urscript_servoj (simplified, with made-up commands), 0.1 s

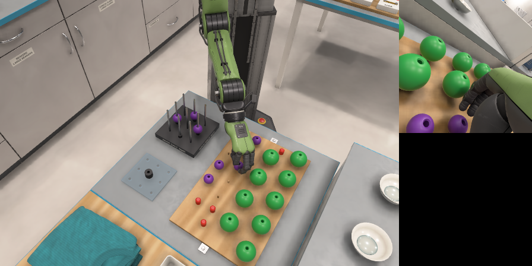R joints 7 -2 81 -43 -17, 558 -139 31, 18 -14 -97, 96 24 14, 38, tips 15 21 124, 23 73 125, 6 73 125, -10 40 66. Torso joints 844. Base. Camera 1062 -321 843, -61 7 -79, 12 99 0
servoj([0.1305, -0.0435, 1.4188, -0.7469, -0.3028])
rq_move(155)
set_thumb([0.015, 0.021, 0.124])
set_index([0.023, 0.073, 0.125])
set_middle([0.006, 0.073, 0.125])
set_ring([-0.010, 0.040, 0.066])
set_torso([0.844])
set_base([0.000, 0.000, 0.0000])

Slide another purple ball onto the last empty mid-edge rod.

servoj([0.1345, -0.0430, 1.3770, -0.7083, -0.2961])
rq_move(184)
set_thumb([0.015, 0.029, 0.124])
set_index([0.023, 0.065, 0.125])
set_middle([0.006, 0.065, 0.125])
set_ring([-0.010, 0.040, 0.065])
set_base([0.000, 0.000, -0.0002])
